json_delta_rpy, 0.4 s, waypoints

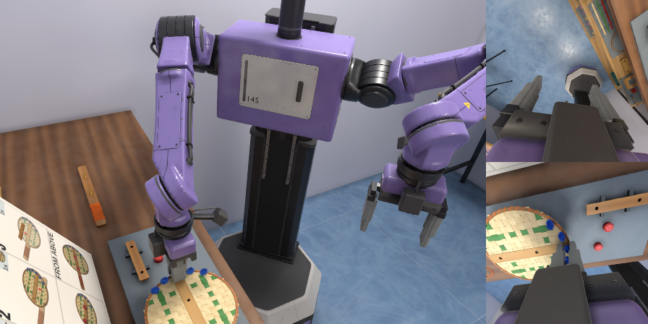R 595 -65 72, 0 0 -100, -68 -73 0, 12. L 478 317 225, 0 0 -100, 0 -100 0, 94. Base. Camera 1048 184 712, -79 -22 -58, -31 95 6

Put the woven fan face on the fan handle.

{"right": {"position": {"x": -79.2, "y": -124.4, "z": 0.2}, "grip": 0.00}, "left": {"position": {"x": 0.1, "y": 0.1, "z": 0.0}}, "base": {"forward": 0.3, "left": 0.0, "turn_left": 0.0}}
